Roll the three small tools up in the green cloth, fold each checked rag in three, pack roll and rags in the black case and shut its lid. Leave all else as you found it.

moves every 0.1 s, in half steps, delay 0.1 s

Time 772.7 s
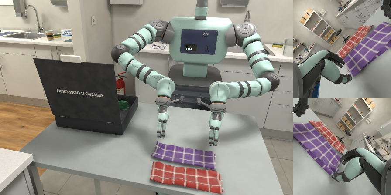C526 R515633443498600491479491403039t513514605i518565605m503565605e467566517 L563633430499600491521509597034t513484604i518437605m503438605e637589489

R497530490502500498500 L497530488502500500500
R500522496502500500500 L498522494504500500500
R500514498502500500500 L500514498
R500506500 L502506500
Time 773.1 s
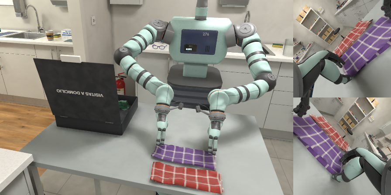C526 R514639441498600493479493403039t513514605i518565605m503565605e470569516 L562639428499600493521507598034t513484604i518437605m503438605e634590489

R502500502
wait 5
R502496502
hold
hold
R502502502 L500502502
R502506502 L500508502e494496498
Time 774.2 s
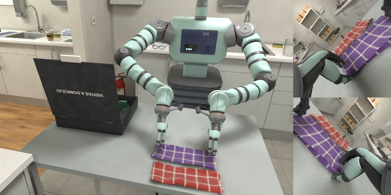C526 R514640441498600493479493402039t513514605i518565605m503565605e470569516 L562639428499600493521507598034t513484604i518437605m503438605e634590490

R502508502 L500510502
R502508502 L500508502
R502510502 L500508504
R500508502 L500508502
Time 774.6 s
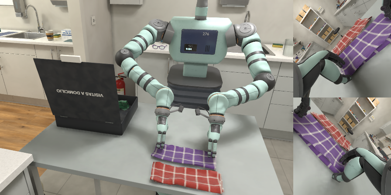C526 R515642441498600493479493402039t513514605i518565605m503565605e471571516 L562642428499600493521507598034t513484604i518437605m503438605e633590490

R500504502 L500504502
hold
hold
hold
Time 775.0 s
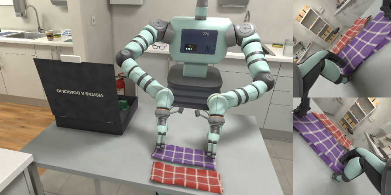C526 R515643441498600493479493402039t513514604i518565605m503565605e471571516 L562643428499600493521507598034t513484604i518437605m503438605e633591490

R500500500t500505500i500496500m500495500 L500500498t500496500i500505500m500505500
R500500498 L498500496
R500500496i500496500m500495500 L498500496i500505500m500505500
R500500496t500505500i500496500m500495500 L500500496t500496500i500505500m500505500
R500500496m500495500 L500500496t500496500i500505500m500505500
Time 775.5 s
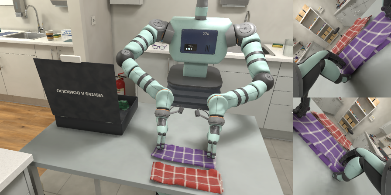C526 R515643440498600493479493402032t513516605i518561605m503560605e472571515 L562643427499600493521507598026t513481604i518442605m503443605e632590489

R498500496t500505500i500497500m500495500 L498500494t500496500i500505500m500505500
R498500496t500505500i500496501m500495500 L498500494t500495500i500505500m500505500
R498500496t500505500m500495500 L500500496t500495500i500505500m500505500
R500500496t500506500i500495500m500495500 L500500496t500495500i500506500m500505500
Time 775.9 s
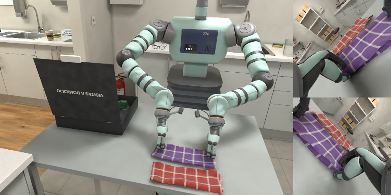C526 R514643439498600493479493402023t513520605i518556606m503554605e473571515 L562643426499600493521507598017t513478605i518449606m503449605e631590489

R500500496t500506500i500493500m500495500 L500500494t500494500i500506500m500505500
R498500496t500506500i500494500m500495500 L500500494t500494500i500506500m500505500
Rt500506500i500494500m500495500 L500500496t500494499i500506499m500504500
R500500500t500507499i500493499m500495500 L500500498t500492499i500507498m500504500
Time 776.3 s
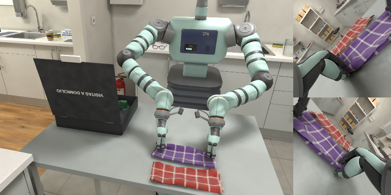C526 R514643438498600493479493402011t513525605i518550606m503548605e473571514 L561643424499600493521507598007t512474605i518455606m503455605e630589489

Rt500507499i500493499m500495500 Lt500496499m500504500
Rt499507499i500494499m500495500 Lm500504500
Rt499502499i500494499m500499500 Lt501497499m500505500
Ri500494499 Lm500502500
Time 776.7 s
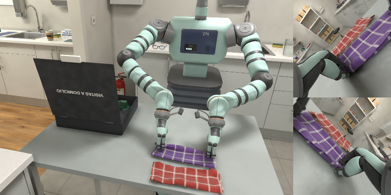C526 R514643437498600493479493402005t513528606i518545606m503545606e473571514 L561643424499600493521507598003t512474605i518459605m503459605e630589489

Ri499494498m500501499 Lm500499500
Rt500510498i499496498m500497499
Rt501516496i499494498m501495499 Lt501492498i499500500m500502500
Rt502520494i499493497m501494498 Lt501487497i499503499m501504499
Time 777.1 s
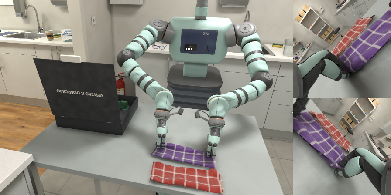C526 R514643438498600493479493402004t512526605i518541605m503544605e473571514 L561643424499600493521507598003t512474605i518460605m503459605e630589489

Ri499492497 Lt502482495i499507497m501506498
Rt502519494m500495498
Ri499490496
Lt502483494
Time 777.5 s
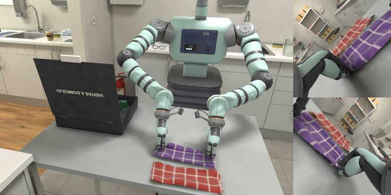C526 R514643438498600493479493402002t513528605i518542606m504543605e473571514 L561643424499600493521507598000t513472605i519459605m504460605e630589489

Rm500495498
Rt502520494i498490496m500494498
hold
R500498500 L500498500
R498494500t502521493i497489495m501493497 L500494500
R498490500498500500500 L500490500498500500500m500506497
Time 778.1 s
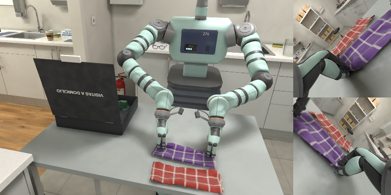C526 R514643438498600493479493402002t512529606i518543606m503543606e473571514 L561643424499600493521507598000t513472605i519459605m504460605e630589489

R500486500i499488495 L502486500
R500482500496500502500 L502482502496500502500i498508497
R500478500 L502478502496500502500
R502478502496500500500 L502478500496500500500
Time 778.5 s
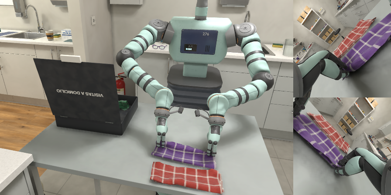C526 R514639437498600491479491403001t513529606i520542606m503543606e472570515 L561640424498600491521510597000t513472605i518459605m503461605e631589488

R502480500496500500500 L500480500496500500500t501482494i498509496m501506498
R500482500 L500482500498500502500
R500486500498500500500 L500486500498500502500
R500490502 L500488500
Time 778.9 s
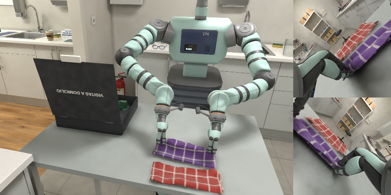C526 R514636436498599489479488403001t513529606i520542606m503543606e471569515 L561636423497599488521512597000t512472605i517460605m504461606e632588488

R500492502
L500494502
R500496502
hold
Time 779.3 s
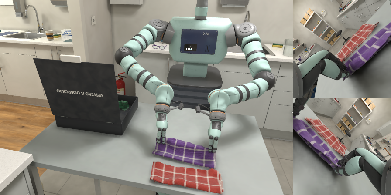C526 R514635436498599488479488403001t513529606i520542606m503543606e471568515 L561635423497599488521512597000t512472605i517460605m504461606e632588488

hold
R500490502498500502500e502492496 L502490502498500500500
R500484500496500502500 L500484500496500500500
R500476498496500502500 L500476500496500502500
R498468496496500502500 L498470500496500502500
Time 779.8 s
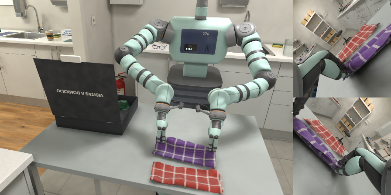C526 R514633436497599487479486403001t513529606i520542606m503543606e470566515 L561633422497599487521514597000t512472605i517460605m504461606e633587488

R496462496494500502500 L498462498494500502500
R496458498492500502500 L498456498492500502500e505484490
R496456504492500502500 L498454506492500502500
R497456512494500502500 L497456516494500502500t502482494
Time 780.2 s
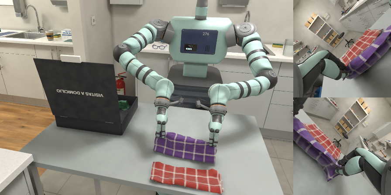C526 R513625435496598482479481404001t513529606i520542606m503543606e467563516 L560625422496598482521519596000t512472605i517460605m504461606e634585486

R499456518496500502500 L499458520494500502500
R499456520496500500500e484476507 L499458524
R497458522494500500500e484476507 L498458526496500500500
R497460522496500502500 L498460526496500500500
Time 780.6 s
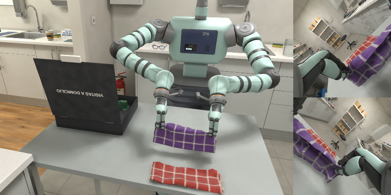C526 R512616438495597478479477405001t513529606i520542606m503543606e463558518 L559616426495597478521523595000t512472605i517460605m504461606e636584486

R499462524496500502500 L498462526496500502500
R500464526496500502500 L500464528496500502500
R500470532496500500500 L502470534496500500500
R502476538498500500500 L504476540496500500500e506502502
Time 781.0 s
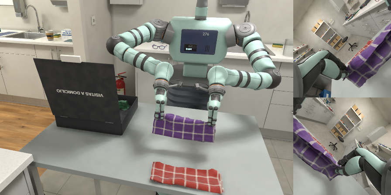C526 R512608443495596474480474406001t513529606i520542606m503543606e459555521 L559608432495597475521526594000t512472605i517460605m504461606e637585487

R503478542498500502500 L503478542
R503478542 L503480542498500500500
R504480540498500500500 L503480542498500502500
R504480540498500500500 L505480542498500502500
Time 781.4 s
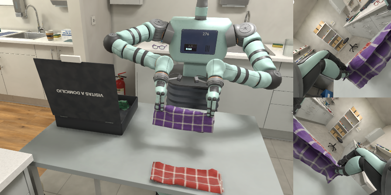C526 R512604452494596472480472406001t513529606i520542606m503543606e455553524 L560604441494596472521528594000t512472605i517460605m504461606e639587488

R503482542498500502500 L505482544498500500500
R503482542498500502500e489490511 L503482542498500500500
R504482536498500500500e491488510 L504482536498498500500
R504484530e494492508 L504484530
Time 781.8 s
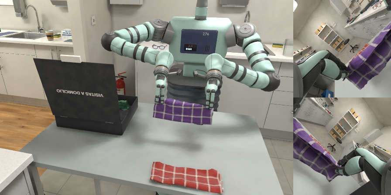C526 R512600461494595470480470407001t513529606i520542606m503543606e453551527 L560600450493595471520530593000t512472605i517460605m504461606e638591491

R503488522e496498506 L503488524498500500500
R501492516e500496502 L503492516
L501496510
hold
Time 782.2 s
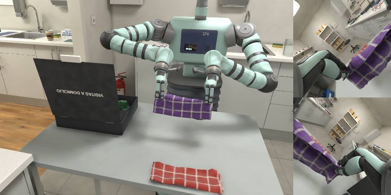C526 R513599465494595470480470407001t513529606i520542606m503543606e452550528 L561599454494595470520531593000t512472605i517460605m504461606e638592492

hold
R502496502
hold
L502496502
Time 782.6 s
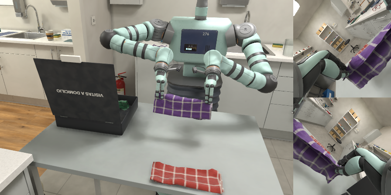C526 R513598465494595470480470407001t513529606i520542606m503543606e452550528 L561599454494595470520531593000t512472605i517460605m504461606e637592492

hold
hold
B499495500
R502498502498500500500 B498487500
R498498504498500500500 B496478500
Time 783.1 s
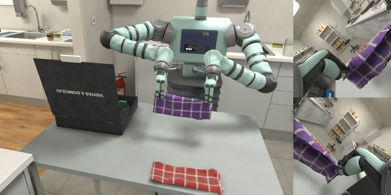C526 R512598466493595470480469407001t513529606i520542606m503543606e449550529 L559599455493595470520531593000t512472605i517460605m504461606e635592492

B494469500
B493461500
B492454499
B491448499
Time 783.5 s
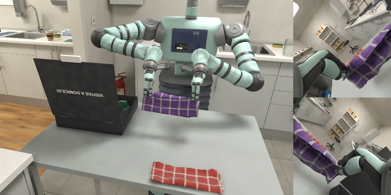C526 R495599472493595470480469407001t513529606i520542606m503543606e433550536 L542598462493595470520531593000t512472605i517460605m504461606e619592499

B490442500
B489438500
B488436499
B488435499
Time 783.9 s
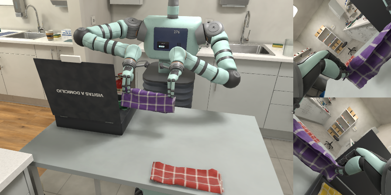C526 R469599482494595470480469407001t513529606i520542606m503543606e408550546 L517599472494595470520531593000t512472605i517460605m504461606e593592509

B488434499
B488435500
B489438500
B490442499
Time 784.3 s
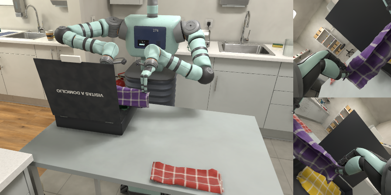C526 R441599494494595470480469407001t513529606i520542606m503543606e381550557 L488598483494595470520531593000t512472605i517460605m504461606e566592520

B490446499
R506496500 B491452500
B493460500
B494468500
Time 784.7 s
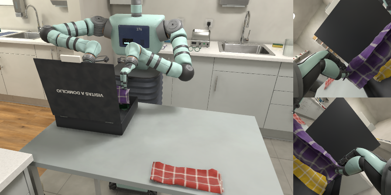C526 R420599502494595470480469407001t513529606i520542606m503543606e360550565 L468598491494595470520531593000t512472605i517460605m504461606e546592528

B496475500
B497484500
hold
hold
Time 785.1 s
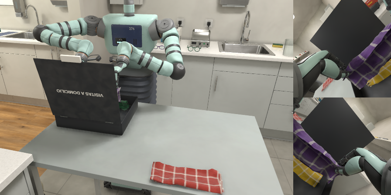C526 R413599505494595470480469407001t513529606i520542606m503543606e353551568 L460599494494595470520531593000t512472605i517460605m504461606e539592531

hold
hold
hold
hold
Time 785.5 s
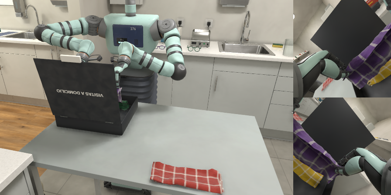C526 R414599505493595470480469407001t513529606i520542606m503543606e353550569 L462599494493595470520531593000t512472605i517460605m504461606e539592531

hold
hold
hold
R504500500 L504502500
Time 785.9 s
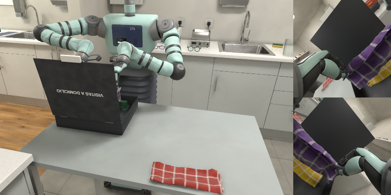C526 R414599505494595470480469407001t513529606i520542606m503543606e353550569 L461599494494595470520531593000t512472605i517460605m504461606e538592531

R500506500 L500506500
R498512498498500500500 L498512498498500500500
R498516496 L498516498
R498522496498500502500 L498520496498500502500
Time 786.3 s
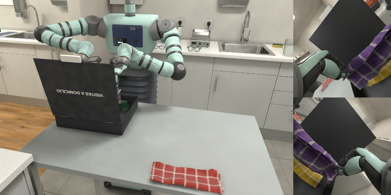C526 R413602504494595469480468407001t513529606i520542606m503543606e353553569 L461602493494595469520532593000t512472605i517460605m504461606e539593531

R498524494496500502500 L500524494
R498526494 L500528494496500502500
R498528494 L498528494
R498526494498500502500 L498526496
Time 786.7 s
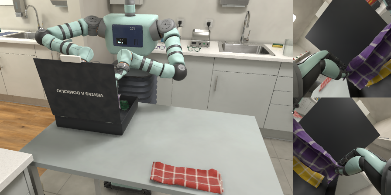C526 R413608502493594468480467408001t513529606i520542606m503543606e354557569 L460608491493594467520534592000t512472605i517460605m504461606e541594532

R498526496496500502500 L498526496498500500500e506498498
R500528496 L500528498e506498498
R500528498 L500528496498500502500e506502502
R500526498498500500500 L500526498498500502500e504502504
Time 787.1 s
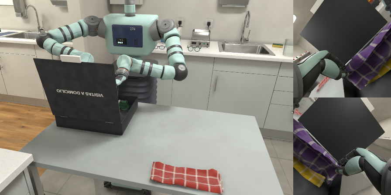C526 R412615501492594466480465408001t513529606i520542606m503543606e355562568 L460615490492594466520535592000t512472605i517460605m504461606e542594533

R502526500 L502526500
R502526506500500500500 L504526506
R503522514502500500500e502508500 L503522512502500500500
R505516520504500498500 L505516520504500498500
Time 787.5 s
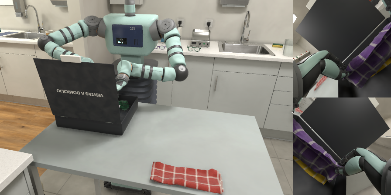C526 R412621502492594466480465408001t513529606i520542606m503543606e356565569 L460621491492594466520535592000t512472605i517460605m504461606e543596534

R507512524506500498500 L507512524506500498500
R506510528506500498500 L506508528506500498500
R506506530506500498500 L506506530506500498500
R506508528508500498500 L506510528508500498500
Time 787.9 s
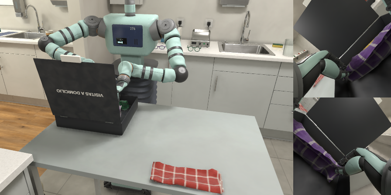C526 R413624507494595470480470407001t513529606i520542606m503543606e355567570 L461624497494595470520530593000t512472605i517460605m504461606e543599537

R506510526508500498500 L506510526508500498500e504506506
R506512526508500500500 L506512526508500498500e506506506
R506514526508500500500 L508514527508500498500e503510510
R507516524508500498500 L507516524508500498500e503510510
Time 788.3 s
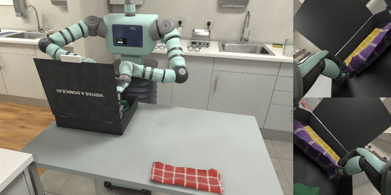C526 R415628513494597476479476405001t513529606i520542606m503543606e355568571 L463628503495597476521524595000t512472605i517460605m504461606e544601539

R507518522508500496500 L505518522508500498500
R505520520508500496500 L505520520508500498500
R505522516510500499500e502502496 L505522516510500497500
R505522514510500499500 L505524514510500497500
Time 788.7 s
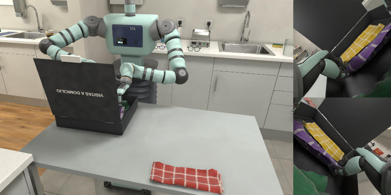C526 R416633518496598483479483404001t513529606i520542606m503543606e355570572 L463633507496599483521517596000t512472605i517460605m504461606e545603542

R503524512510500499500 L505524512510500499500
R503522510508500498500 L503522510508500498500
R504516506506500498500 L502518506506500498500
R502512504506500498500 L502512504506500500500
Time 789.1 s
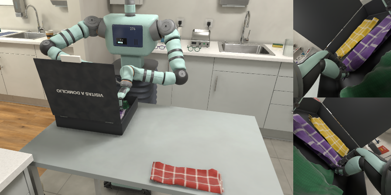C526 R416638520497599490479489403001t513529606i520542606m503543606e356572572 L464638509498599490521511597000t512472605i517460605m504461606e545604543

R500508504 L502508504504500500500
hold
hold
hold
R502502502502500500500 L500502502
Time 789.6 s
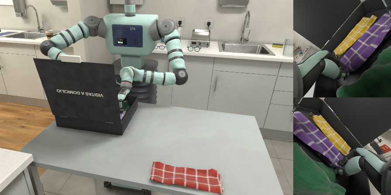C526 R416640520498600491479491403001t513529606i520542605m503543606e356572572 L464640510498600491521509597000t512472605i517460605m504461606e545604543

R502506502 L500506500502500500500
R500506500502500500500 L502506500
R500504500 L502504502502500498500e500494494
R502502502 L502504502
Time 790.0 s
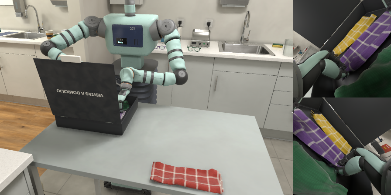C526 R416641520498600493479492403001t513529606i520542605m503543606e357573571 L464641510498600493521507597000t512472605i517460605m504461606e544604543

hold
hold
Ri496489495 Lm500505497
Rt500513496i497496498m500500499 Lt501489496i501502499m500498499
Rt500499498i499511501m500511499 L502502502t501501499i501487502m500485501
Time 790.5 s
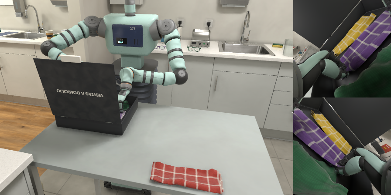C526 R416641520498600493479492403001t513529606i517543606m503543606e357573571 L464641510499600493521507597000t512472605i517459605m503461605e544604543

Rt500489499i501518500m500516500 Lt500510500i501481501m500476502
Rt500486499i500519500m501514500 Lt500513500i500481500m500480500
Ri500516499m501515500 Lt500511500i500484498m500484499
Rt500492500i500508499m501512500 Li500492499m501489499
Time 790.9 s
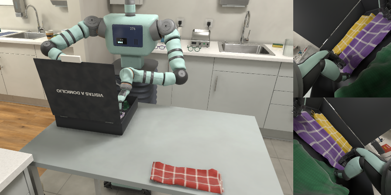C526 R416642520498600493479492403029t513519604i518562606m504559605e357573571 L464642510499600493521507597030t513481604i518439605m503439605e544604543

Rt500494500i500501500m500509500 Li500499500
Ri500498500 Lt500503500m500499500
Rm500498500 Lt500499500i500499500m500499500
Rm500495500 L502498504t500493499i500502499m499501500
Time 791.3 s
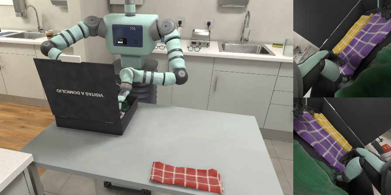C526 R416642520498600493479493403038t513515604i518563605m504567605e357573571 L464642510499600493521507597036t513483604i518437605m504433605e544604543

Ri500499500 Lt501487498i500505499m500503500
Lt502482496i500510499m500506500
Rt500499500 L500498504i500508499
Lt500495499i500504500
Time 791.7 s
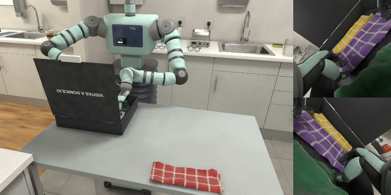C526 R416642520498600493479493403035t512515604i518562605m504563605e357573571 L464642510499600493521507597013t514467601i518445604m504438605e545604543

Rt500500501 L502496504t499502501i500499500m500502500
R502498504 Lt499504502
Rt501500501 L502498502t499505502
Rt501500500 Lt499504502i500498501
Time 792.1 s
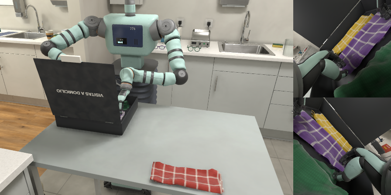C526 R416641520498600493479493403034t513516605i518562605m504563605e357573572 L464642510499600493521507597015t513470603i518444604m504440605e545604543

R500498502 L500496502t500503501
R500494500500500500500 L500492502t500502501
R502490500 L502488502
R502486502t500501500 L502486502t500502500
R500480502 L502482500t500511501i500496501m500498501
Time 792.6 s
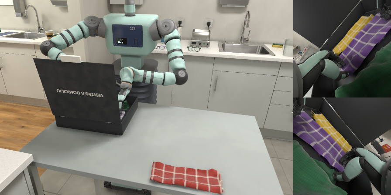C526 R416640520498600493479493403034t513516605i518562605m504563605e356572572 L464640510499600493521507597019t513472604i518442605m504440605e545604543

R500474502e496482494 L502476502i500496500
R502468502 L500468502
R502464500 L500462500t500504500i500498500
R502458500 L502458502i500499500e494492492
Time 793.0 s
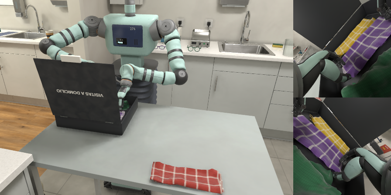C526 R416635520498600493479493403033t513517605i518562605m504563605e355568571 L464635510499600493521507597031t513482605i518439605m504438605e544604543

R502456502 L502456502
R502470502 L500472502
L500490502
hold
